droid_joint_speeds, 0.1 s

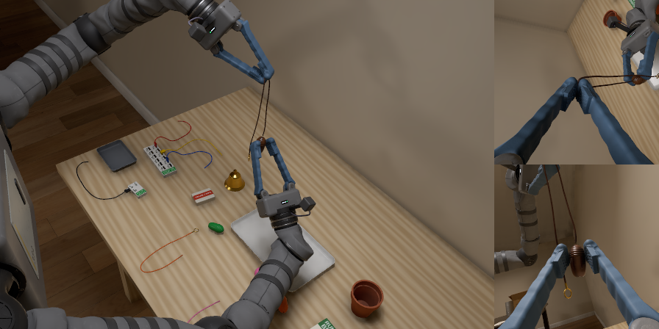R joints 58 11 -76 51 -2 82 -141, 618 100 1093, 1 78 62, 98 10 -14, 22. L joints 90 44 -54 102 -119 87 -98, 616 117 1280, 55 -58 -60, -48 36 -80, 0. Camera 231 -620 1830, 31 64 -70, 92 -39 5

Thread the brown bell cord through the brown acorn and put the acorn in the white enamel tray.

[0.03, 0.01, -0.02, -0.03, -0.06, 0.03, -0.02, 0.99, -0.02, 0.01, 0.00, 0.02, -0.01, -0.02, 0.02, 1.00]
